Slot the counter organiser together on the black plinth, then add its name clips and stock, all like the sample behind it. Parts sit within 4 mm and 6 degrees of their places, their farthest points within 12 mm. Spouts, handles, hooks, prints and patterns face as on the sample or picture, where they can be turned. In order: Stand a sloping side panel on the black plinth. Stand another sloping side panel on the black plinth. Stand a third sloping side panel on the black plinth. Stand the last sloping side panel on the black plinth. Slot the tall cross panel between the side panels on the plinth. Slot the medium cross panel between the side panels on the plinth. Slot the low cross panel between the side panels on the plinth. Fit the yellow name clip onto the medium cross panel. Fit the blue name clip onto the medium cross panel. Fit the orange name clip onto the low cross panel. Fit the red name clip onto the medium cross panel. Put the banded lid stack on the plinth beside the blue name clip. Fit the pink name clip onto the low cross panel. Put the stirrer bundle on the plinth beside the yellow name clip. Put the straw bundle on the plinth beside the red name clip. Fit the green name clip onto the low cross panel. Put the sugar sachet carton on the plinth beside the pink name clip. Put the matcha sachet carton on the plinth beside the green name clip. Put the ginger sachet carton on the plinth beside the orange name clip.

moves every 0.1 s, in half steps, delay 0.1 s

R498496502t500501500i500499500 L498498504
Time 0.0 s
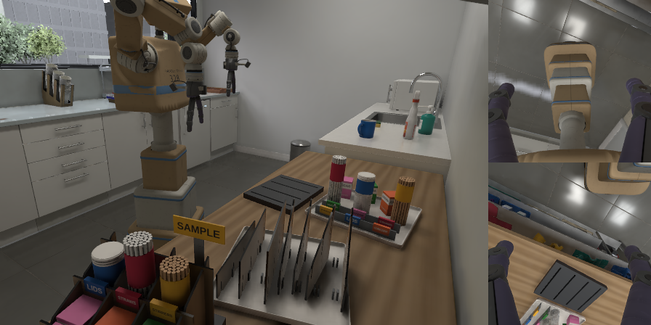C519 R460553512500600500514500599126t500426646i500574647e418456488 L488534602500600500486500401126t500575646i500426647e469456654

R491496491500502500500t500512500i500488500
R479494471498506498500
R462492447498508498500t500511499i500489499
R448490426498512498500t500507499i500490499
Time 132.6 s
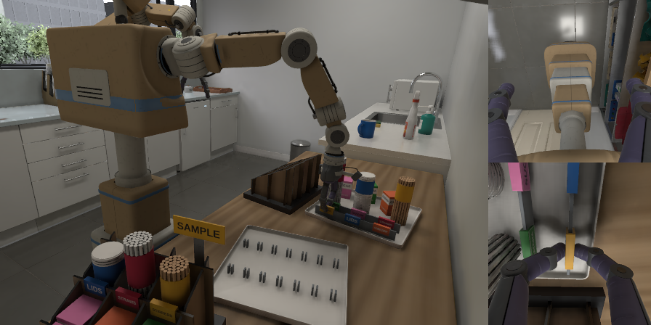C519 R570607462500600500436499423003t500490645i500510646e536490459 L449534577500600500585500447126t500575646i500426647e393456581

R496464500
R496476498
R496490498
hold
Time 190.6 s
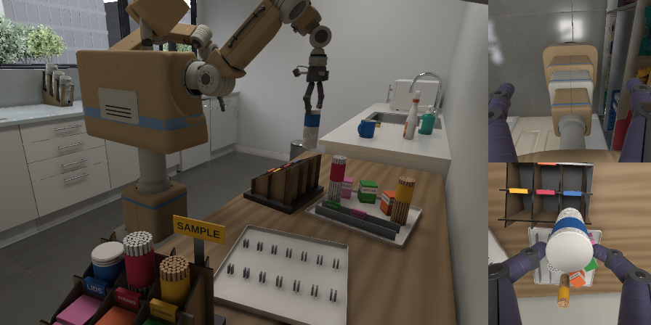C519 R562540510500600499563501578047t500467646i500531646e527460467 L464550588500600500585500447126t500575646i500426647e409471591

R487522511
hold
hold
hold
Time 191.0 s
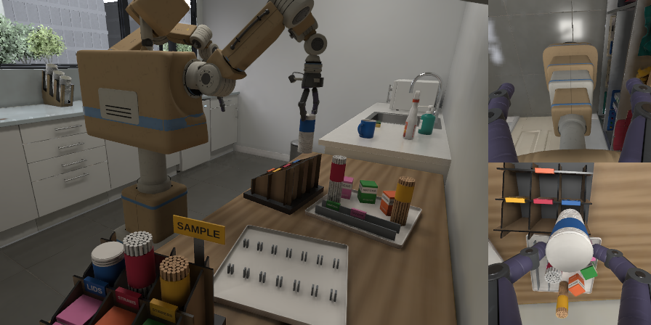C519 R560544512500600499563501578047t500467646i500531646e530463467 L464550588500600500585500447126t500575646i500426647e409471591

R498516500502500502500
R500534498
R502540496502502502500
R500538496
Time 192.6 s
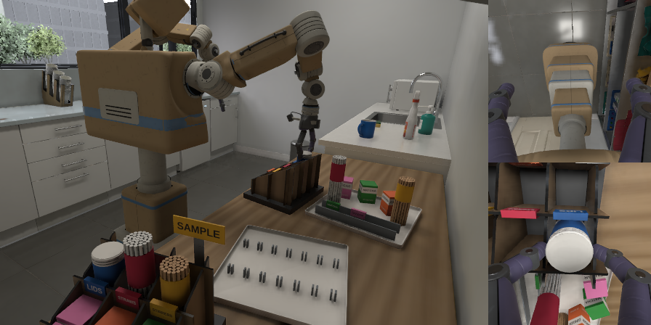C519 R560580513498600501564501577047t500468646i500531646e543481468 L464550588500600500585500447126t500575646i500426647e408471591

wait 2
Rt500507499i500490499
Rt500503500i500497500
Rt500499500i500501500
Rt500497500i500503500
Rt500495500i500504500
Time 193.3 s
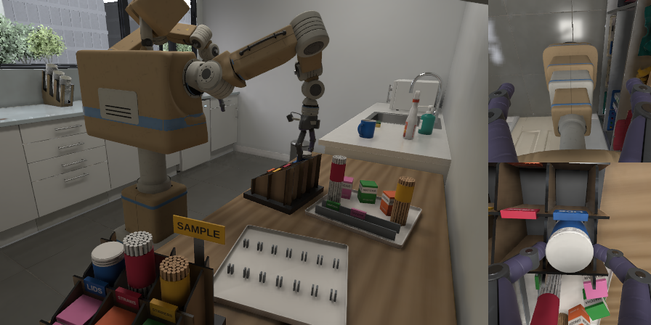C519 R560580512498600501564501577049t500467646i500533647e544481468 L464550588500600500585500447126t500575646i500426647e409471591

R498498500
R498496500t500498500i500503500
hold
hold
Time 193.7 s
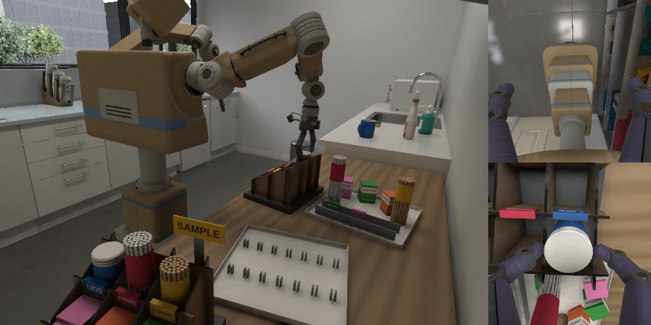C519 R560580512498600501564501577057t500462646i500536647e544481468 L464550588500600500585500447126t500575646i500426647e408471591

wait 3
R496492500
R496472498
R498454496500496500500
R501446490500484500500
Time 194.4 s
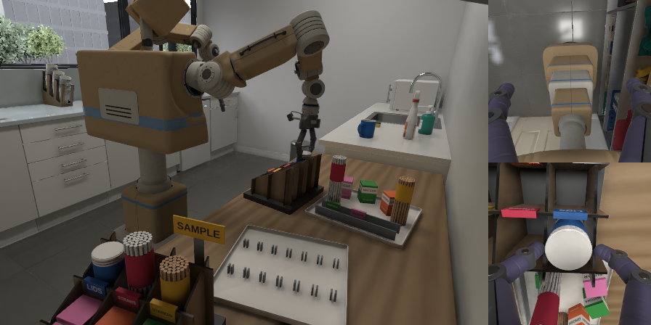C519 R560578512498600501564501577058t500463646i500537646e543480467 L464550588500600500585500447126t500575646i500426647e408471591

R508448481500470500500t500506500i500494500
R516460470500452500500t500512500i500488500
R521472462500438498500t500512500i500488500e483478490
R523478458500432498500t500512500i500488500
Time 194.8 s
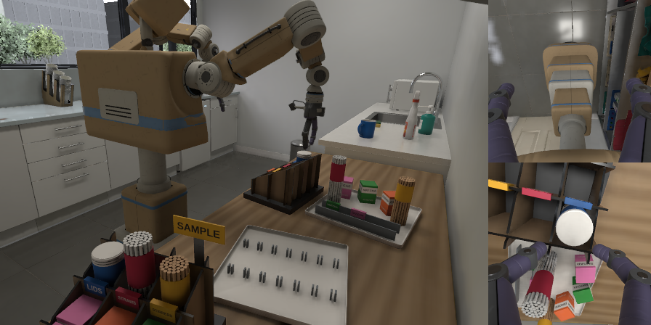C519 R563568508498600501544500590049t500468646i500533647e539475463 L464550588500600500585500447126t500575646i500426647e408471591

R523480456500430500500i500492500
R523484458500428500500t500504499i500494499
R523486458500428498500t500504500i500496500
R523488456500428498500t500502499i500497499
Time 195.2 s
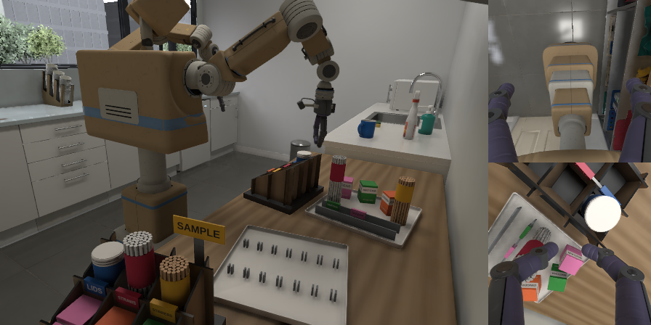C519 R568564499498600501493499600026t500479646i500521646e535472460 L464550588500600500585500447126t500575646i500426647e408471591

R523492456498430498500t500505499i500494498
R523494456498430498500t500501500i500499500
R523496458500428500500t500503500i500495499
R523496458500428500500t500499501i500501501
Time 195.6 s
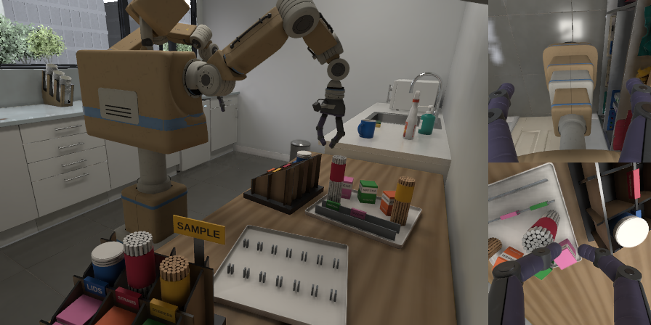C519 R574563490499600500442499582017t500483645i500517645e533469459 L464550588500600500585500447126t500575646i500426647e408471591

R523496456500428498500t500503499i500495499
R523498456500430498500t500501500i500500501
R523498456500428498500t500499501i500501501
R523500458500428498500t500498501e504496519
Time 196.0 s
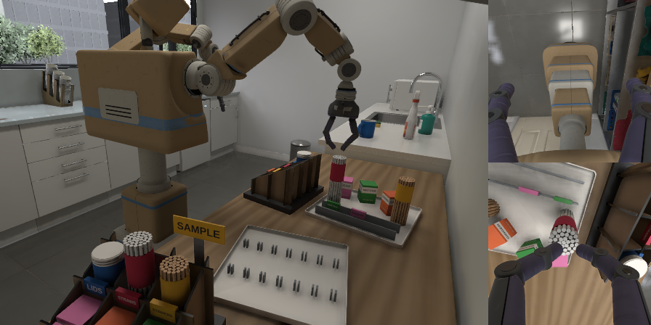C519 R580563480499600500409499541013t500485645i500514645e532468460 L464550588500600500585500447126t500575646i500426647e408471591

R523506458500430500500
R523524458498430500500
R523548458500432498500
R521572458500434498500
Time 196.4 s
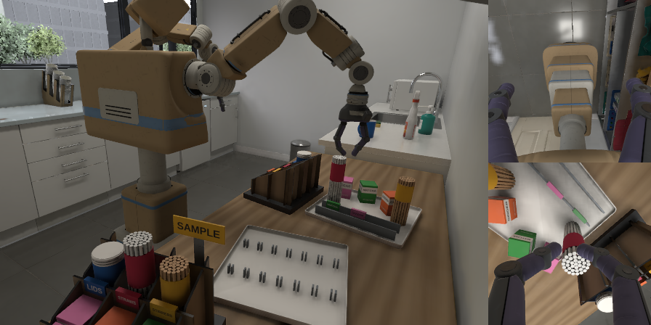C519 R586566471499600499401499488017t500483646i500516646e534469463 L464550588500600500585500447126t500575646i500426647e408471591

R521586460500436498500
R519592462500438498500
R518590464500442498500
R513568473500454498500
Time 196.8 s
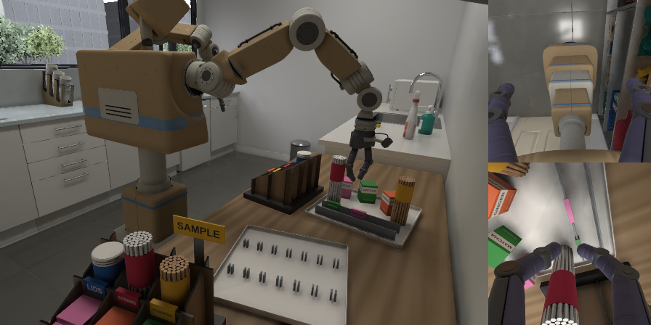C519 R591585463499600499418498442017t500483646i500516646e542480463 L464550588500600500585500447126t500575646i500426647e408471591

R508546481500468498500
R501522490500484496500
R496504498500494498500
R496496500
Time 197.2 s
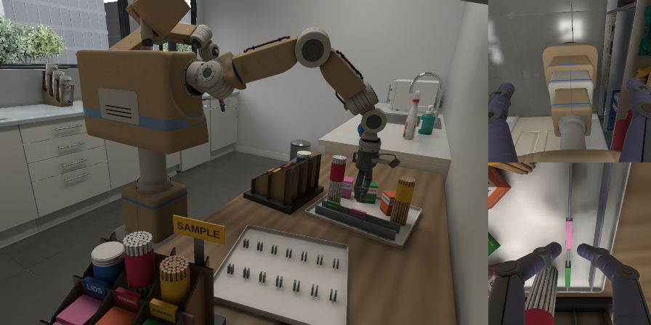C519 R594596458500600499436499424017t500483646i500516646e546489463 L464550588500600500585500447126t500575646i500426647e408471591

hold
hold
hold
R498496500
R498496502
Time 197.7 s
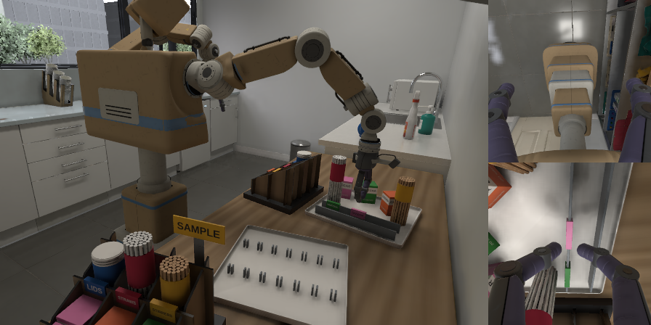C519 R594596458500600499436499423017t500483646i500516646e546489463 L464550588500600500585500447126t500575646i500426647e408471591

R498496502
hold
hold
hold
R496514498
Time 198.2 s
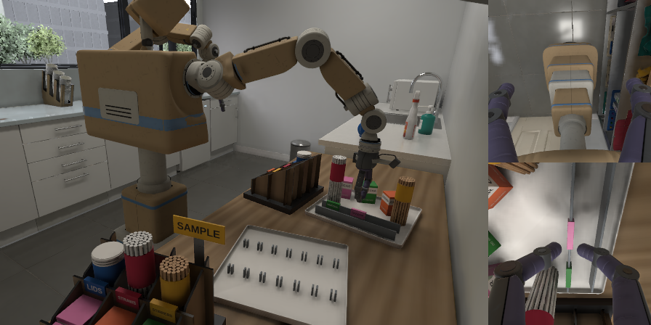C519 R595596458500600499436499423017t500483646i500516646e546490463 L464550588500600500585500447126t500575646i500426647e408471591

R494532497
R494538497
R496538498502500498500
R496532498
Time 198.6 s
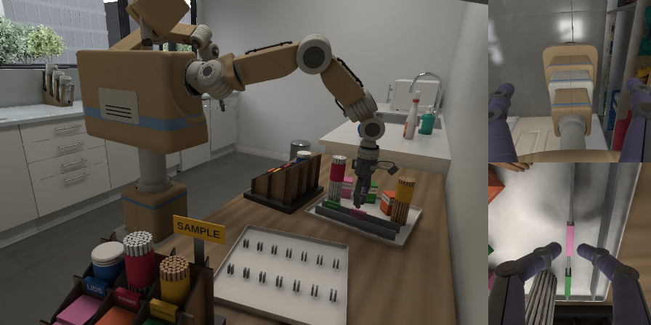C519 R594603458500600499436499423017t500483646i500516646e547494463 L464550588500600500585500447126t500575646i500426647e408471591

R496522500
R496510500
R496500500
hold
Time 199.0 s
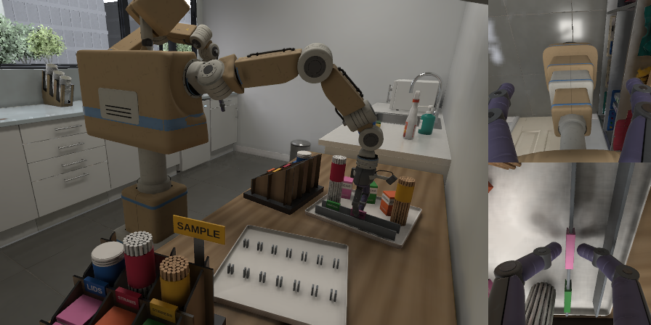C519 R595609458500600500436500423017t500483646i500516646e548499462 L464550588500600500585500447126t500575646i500426647e408471591

Rt500505500i500495500
hold
Rt500505500
Rt500505500i500495500
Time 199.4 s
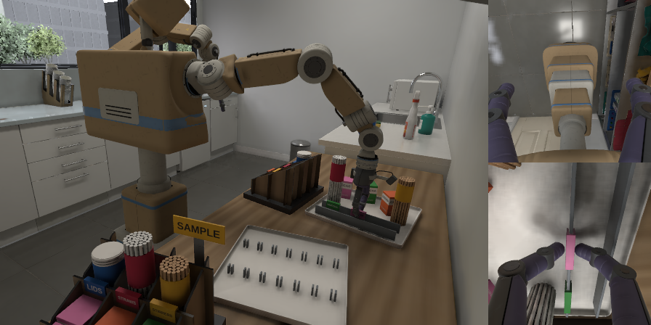C519 R594609458500600500436500423010t500487646i500513647e548499462 L464550588500600500585500447126t500575646i500426647e408471591

Rt500505500i500495500
Rt500504499i500494498
Rt500512494i500482491
Rt500520489i500470482
R494494499t500522487i500468480
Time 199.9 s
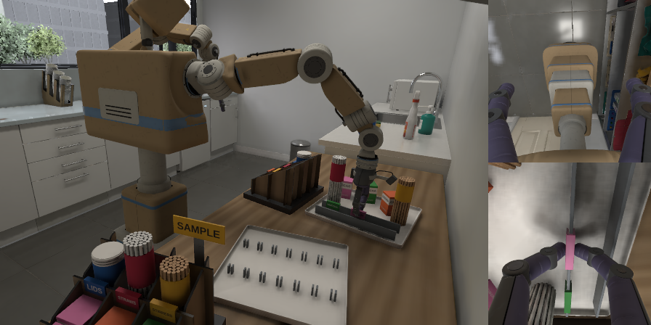C519 R594609458500600500436500423004t500490646i500511646e548499462 L464550588500600500585500447126t500575646i500426647e408471591

R496484500t500522488i500467480
R496472500
R494466499
R496464500
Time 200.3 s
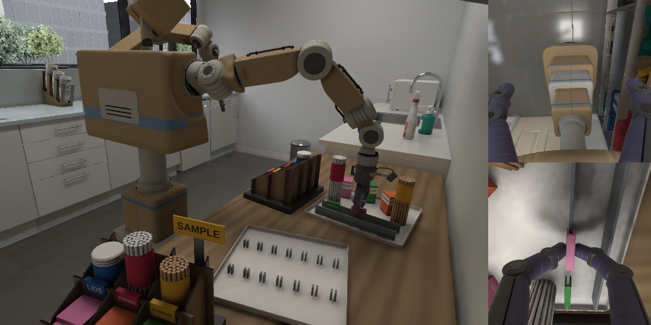C519 R594605458501600500436500423003t500491645i500510646e548497462 L464550588500600500585500447126t500575646i500426647e408471591

R496476500
hold
R496496498
hold
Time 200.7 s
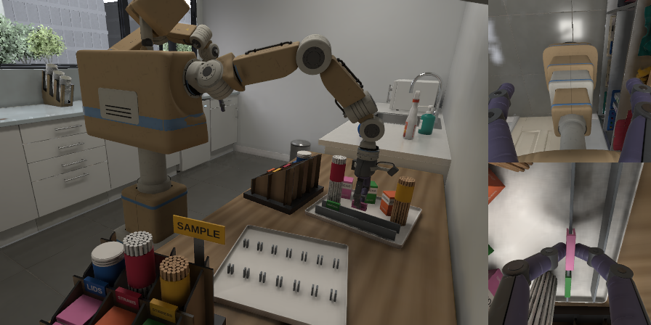C519 R594602458500600500436500423003t500491645i500510646e547494462 L464550588500600500585500447126t500575646i500426647e408471591

hold
hold
R494472501500502500500
R493446505500504500500
R486422513500508500500
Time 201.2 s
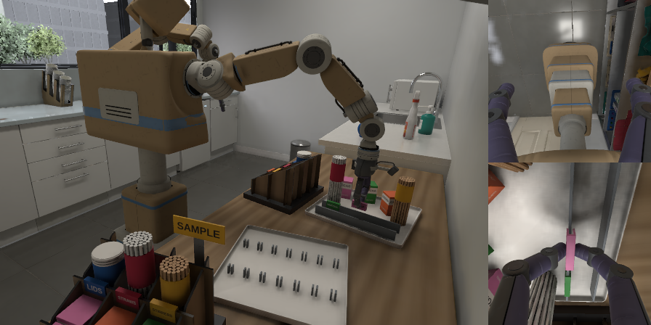C519 R594600458500600500436500424003t500491645i500510646e547492462 L464550588500600500585500447126t500575646i500426647e408471591

R480406518500512500500
R479396522500514500500
R477394524500514502500
R477400524500516502500
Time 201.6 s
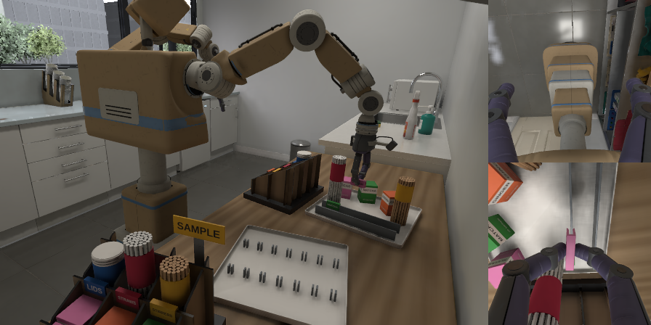C519 R591581462501600500430501429003t500491645i500510646e540477463 L464550588500600500585500447126t500575646i500426647e408471591

R477404527500518502500
R468432537502524502500
R458458549502532500500
R448482564500542502500e486492482
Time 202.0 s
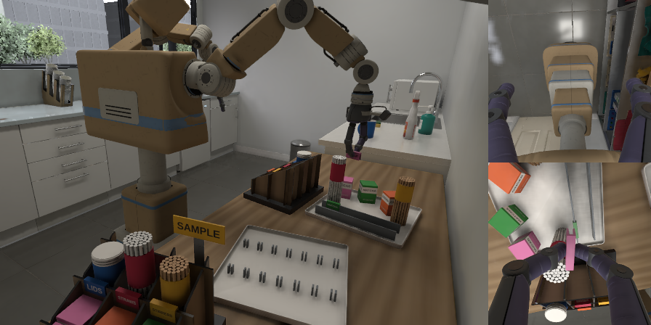C519 R586562469501600500420500440003t500491645i500510646e531465465 L464550588500600500585500447126t500575646i500426647e408471591

R439492575500550502500e498510466
R437498577502550502500e503516472
R434500581502552502500
R434504579500552502500
